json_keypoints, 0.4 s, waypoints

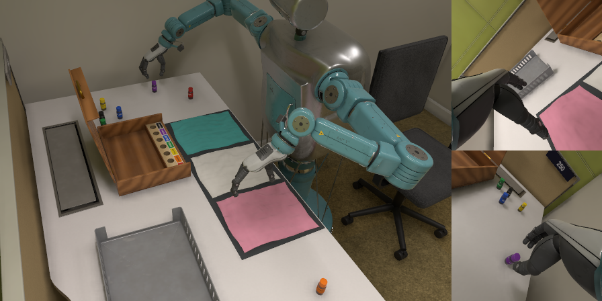R 479 -502 92, 0 0 -100, 100 -8 0, 46, tips 15 16 124, 21 77 125, 4 77 125. L 447 350 201, 0 0 -100, -100 0 0, 96, tips 15 12 123, 21 -106 124, 4 -106 125. Base. Camera 865 978 955, -35 -68 -65, -91 42 5
{"right": {"points": [479.0, -502.0, 211.7, 446.1, -499.8, 91.7, 511.7, -505.0, 91.7], "thumb": [15.4, 16.3, 124.3], "index": [21.1, 77.1, 125.5], "middle": [4.2, 77.3, 125.2]}, "left": {"points": [447.3, 349.5, 321.0, 389.3, 349.7, 201.0, 505.3, 349.5, 201.0], "thumb": [15.1, 11.9, 123.1], "index": [21.2, -105.6, 124.3], "middle": [4.1, -106.2, 125.3]}, "base": [0.0, 0.0, 0.000]}

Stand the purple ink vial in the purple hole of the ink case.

{"right": {"points": [478.9, -502.0, 201.7, 450.7, -500.2, 81.7, 507.1, -504.7, 81.7], "thumb": [15.4, 21.4, 124.3], "index": [21.1, 72.1, 125.5], "middle": [4.2, 72.3, 125.2]}, "left": {"points": [448.4, 349.8, 320.4, 390.4, 349.8, 200.4, 506.4, 349.8, 200.4]}, "base": [-0.4, 0.2, 0.000]}
